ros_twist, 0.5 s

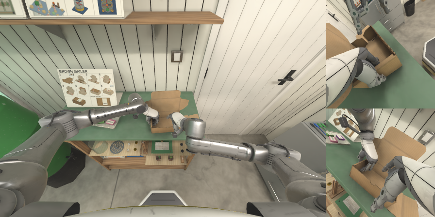R 515 -49 112, 14 20 -97, 93 32 20, 73, tips 9 -10 133, 17 110 135, 6 47 82, -11 43 73. L 591 78 23, 0 14 -99, -4 99 14, 3, tips 17 -39 134, 24 -59 134, 6 -58 133, -11 -57 131. Base. Head 0 48. Camera 132 -1 695, 67 0 -74, 0 -100 0

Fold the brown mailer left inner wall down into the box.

right_twist: {linear: {x: -0.011, y: 0.035, z: -0.005}, angular: {x: -0.01, y: 0.00, z: 0.02}}
right_gripper: {position: 0.051}
right_thumb: {thumb_x: 0.005, thumb_y: 0.034, thumb_z: 0.002}
right_index: {index_x: 0.001, index_y: -0.030, index_z: 0.003}
right_middle: {middle_x: 0.002, middle_y: 0.001, middle_z: -0.003}
right_ring: {ring_x: 0.002, ring_y: 0.000, ring_z: -0.002}
left_twist: {linear: {x: 0.000, y: 0.000, z: 0.000}, angular: {x: 0.00, y: 0.00, z: 0.00}}
left_gripper: {position: 0.000}
left_thumb: {thumb_x: 0.000, thumb_y: 0.000, thumb_z: 0.000}
left_index: {index_x: -0.001, index_y: 0.005, index_z: -0.003}
left_middle: {middle_x: 0.000, middle_y: 0.000, middle_z: 0.000}
left_ring: {ring_x: 0.000, ring_y: -0.002, ring_z: 0.000}
cmd_vel: {linear: {x: 0.000, y: 0.000}, angular: {z: 0.000}}
head: {pan: 0.00, tilt: 0.00}
